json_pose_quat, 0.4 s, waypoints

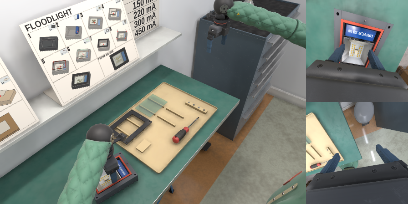R 759 -410 236, 0 0 -100, 0 -100 0, 110. L 635 365 52, 0 0 -100, -99 14 0, 71. Camera 150 557 863, 56 -48 -68, -67 -75 -2
{"right": {"position": [0.759, -0.410, 0.236], "rotation": [0.000, 1.000, 0.000, -0.001], "gripper": 0.110}, "left": {"position": [0.635, 0.365, 0.052], "rotation": [0.001, 0.656, -0.755, -0.001], "gripper": 0.071}}

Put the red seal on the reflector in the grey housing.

{"right": {"position": [0.759, -0.410, 0.235]}, "left": {"position": [0.634, 0.366, 0.047], "rotation": [0.001, 0.659, -0.752, -0.001], "gripper": 0.073}}
